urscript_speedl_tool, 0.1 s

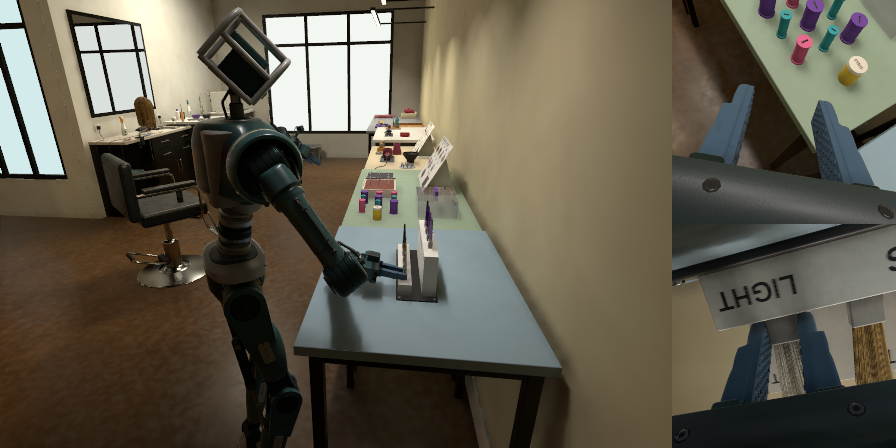R 188 563 1038, 97 21 -14, 15 -2 99, 21. L -102 351 1688, 58 62 53, 68 0 -74, 44. Base. Camera 619, -1 36 93, 100 2 0

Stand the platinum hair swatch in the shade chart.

speedl(in_tool([0.004, -0.003, -0.001, 0.00, 0.04, 0.01]), a=5) # right
rq_move(167) # right
speedl(in_tool([0.000, 0.000, 0.000, 0.00, 0.00, 0.00]), a=5) # left
rq_move(153) # left
set_base([0.000, 0.000, 0.00])
